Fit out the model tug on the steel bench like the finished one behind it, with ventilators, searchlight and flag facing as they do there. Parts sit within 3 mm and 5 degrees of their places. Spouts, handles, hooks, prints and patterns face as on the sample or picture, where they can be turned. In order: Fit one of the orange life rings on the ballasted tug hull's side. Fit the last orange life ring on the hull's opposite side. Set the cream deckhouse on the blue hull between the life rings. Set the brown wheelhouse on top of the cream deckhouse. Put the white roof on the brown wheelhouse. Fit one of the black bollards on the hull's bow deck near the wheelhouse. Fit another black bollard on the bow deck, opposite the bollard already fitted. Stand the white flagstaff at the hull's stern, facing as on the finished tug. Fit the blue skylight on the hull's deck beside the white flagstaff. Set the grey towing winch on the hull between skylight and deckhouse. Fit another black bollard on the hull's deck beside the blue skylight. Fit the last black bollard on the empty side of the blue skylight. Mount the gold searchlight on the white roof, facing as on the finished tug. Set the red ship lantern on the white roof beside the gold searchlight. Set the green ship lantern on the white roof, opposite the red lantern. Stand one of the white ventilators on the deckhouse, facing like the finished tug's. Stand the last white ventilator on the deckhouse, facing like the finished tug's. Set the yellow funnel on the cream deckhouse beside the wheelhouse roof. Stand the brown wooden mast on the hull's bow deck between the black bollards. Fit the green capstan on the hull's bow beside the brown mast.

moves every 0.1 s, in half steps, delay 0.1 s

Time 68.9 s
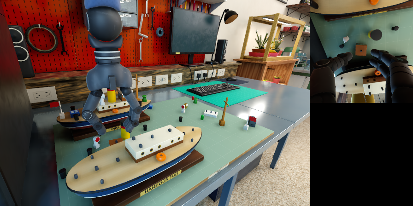C521 R472554348502600500593498538051t500462677i515536678m485536678e560407363

R500520497
R501514496
hold
hold
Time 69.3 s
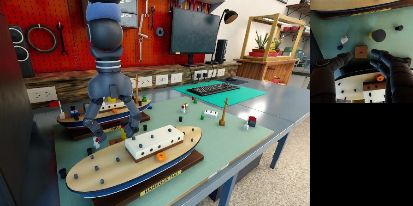C521 R472559348502600501593498538051t500462677i515536678m485536678e559411365

hold
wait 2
R498508499500498500500
R497520500
R497534500
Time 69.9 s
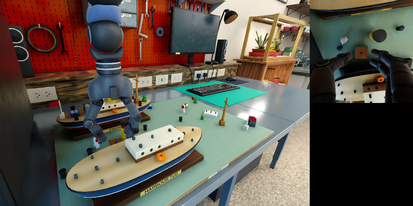C521 R472560348502600500592498538051t500462677i515536678m485536678e558411365

R497540500
R500534497
R500520497
hold
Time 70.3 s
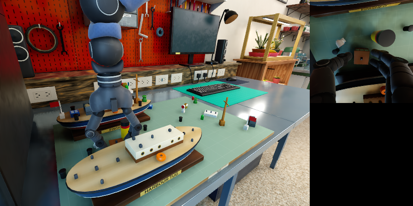C521 R472568348502600500592498538051t500462677i515536678m485536678e556417366

hold
hold
hold
Rt500505500i500496500m500496500
Ri500495500
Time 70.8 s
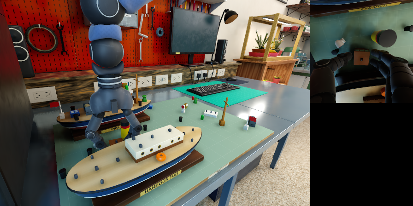C521 R472568348502600501592498538051t500462677i515536678m485536678e556418366

Rt500505500i500495500m500496500
Rt500505500i500495500m500496500
Rt500505500i500495500m500496500
Rt500502500i500499500m500496500
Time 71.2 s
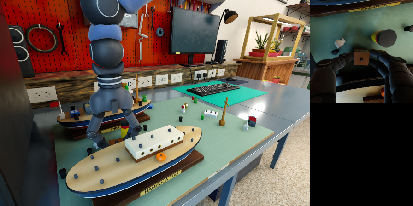C521 R472568348502600501592498538040t500468677i515531678m485531678e556418366

Rm500501500
Rt500507498i500495499m500497499
Rt500513496i500490497m500493498
Rt500516495i500487497m500489498
